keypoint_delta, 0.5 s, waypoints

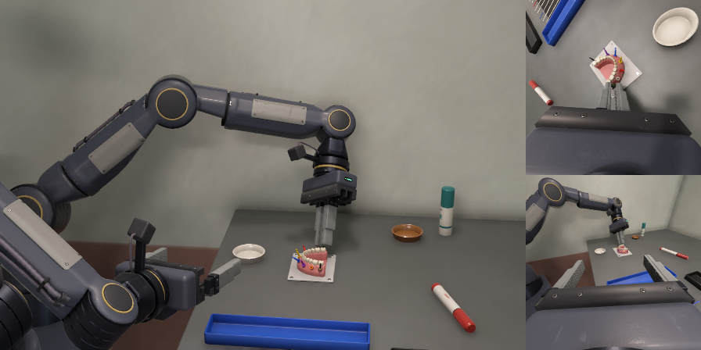R -102 531 1034, 43 14 89, 90 -6 -43, 110. L 102 652 1350, -13 78 -61, -56 45 70, 8. Camera 1537, -1 36 93, 100 1 0

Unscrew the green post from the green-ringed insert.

R500500500500500501500500501 L500501500533506499466494499
